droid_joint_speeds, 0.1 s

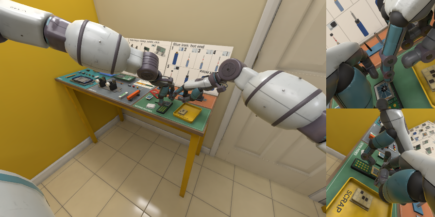R joints 113 13 -72 82 97 -59 -28, 752 245 43, -1 19 -98, 1 98 19, 0, tips 44 96 117, 40 136 150, 7 50 80. L joints -4 121 28 117 66 -45 69, 735 358 26, 1 0 -100, -100 -8 -1, 28, tips 24 -24 133, 24 -92 135, 9 -54 93. Torso joints 286. Camera 248 50 399, 67 45 -59, 56 -83 0

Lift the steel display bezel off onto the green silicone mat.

[-0.03, -0.12, -0.02, -0.11, -0.05, 0.03, -0.01, 1.00, 0.000, 0.000, 0.000, 0.000, 0.000, 0.000, 0.000, 0.000, 0.000, 0.00, -0.02, -0.01, 0.00, -0.02, 0.01, 0.00, 0.76, 0.000, 0.000, 0.000, 0.000, 0.000, 0.000, 0.000, 0.000, 0.000, 0.000]
